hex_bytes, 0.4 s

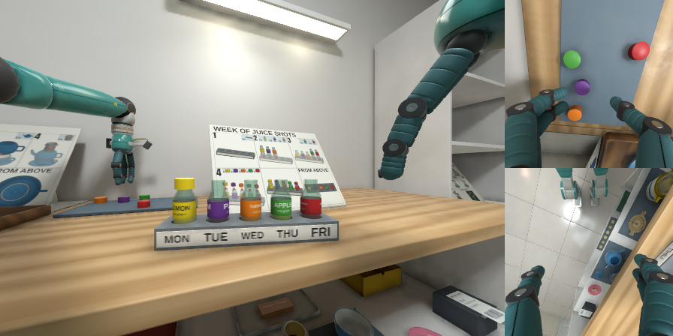R 188 -4 112, 0 100 0, -70 0 72, 126, tips 0 -75 146, 12 74 147, -12 74 147. L -427 37 555, 1 100 -1, 38 -1 -93, 61, tips 0 40 146, 12 -39 147, -12 -39 147. Base. Head 46 0. Camera 126, 0 0 100, 100 0 0

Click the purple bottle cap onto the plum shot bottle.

8008008008008008000008008008008008008008008008007C37948B0800800800823800800800800800800800800800800800800800800
